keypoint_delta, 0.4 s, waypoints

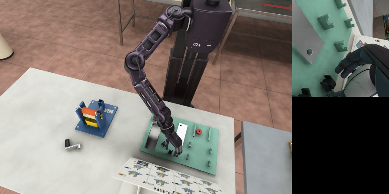R 148 819 294, -20 90 -39, 89 0 -46, 33, tips 12 17 105, 18 62 106, 4 62 105, -11 62 102, -23 64 92. Base. Camera 860, 2 80 60, 100 -3 0

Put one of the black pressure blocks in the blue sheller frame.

R500517500505500497493500503t500504500i500496500m500497500r500496500l500497500 B500500500
